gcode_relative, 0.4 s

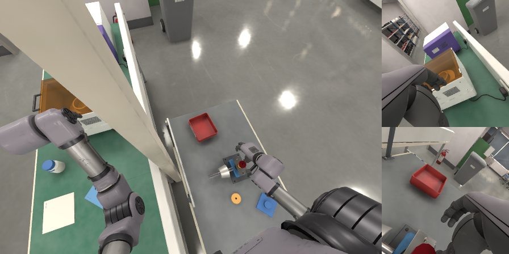R 244 -365 132, 0 0 -100, 98 -18 0, 48, tips 10 16 124, 23 79 126, 5 80 125, -11 40 66, -27 38 59. L 608 214 429, 0 0 -100, -100 0 0, 96, tips 15 12 123, 26 -105 124, 5 -106 125, -16 -106 122, -40 -102 103. Base. Head -30 66. Camera 212 -30 945, 35 -20 -91, -50 -87 0

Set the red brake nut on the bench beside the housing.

T1 G91 G1 X-23.6 Y-14.2 Z-0.4 A0.0 B0.0 C0.0 S49.4
T1 M100 (thumb) 1.7 -3.4 1.0
